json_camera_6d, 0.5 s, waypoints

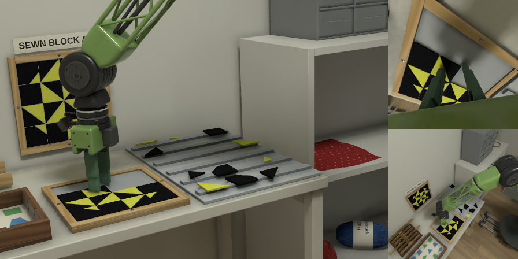R -194 118 1206, 5 96 27, 31 -27 91, 37. Base. Camera 442, -5 -96 -27
{"arm": {"position": [-0.194, 0.118, 1.206], "rotation": [-0.950, -0.033, 0.310, 0.307, -0.271, 0.912], "gripper": 0.037}, "base": [0.000, 0.000, 0.000]}

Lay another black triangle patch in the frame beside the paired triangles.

{"arm": {"position": [-0.188, 0.092, 1.214], "rotation": [-0.915, -0.060, 0.399, 0.400, -0.267, 0.877], "gripper": 0.042}, "base": [0.000, 0.000, 0.000]}
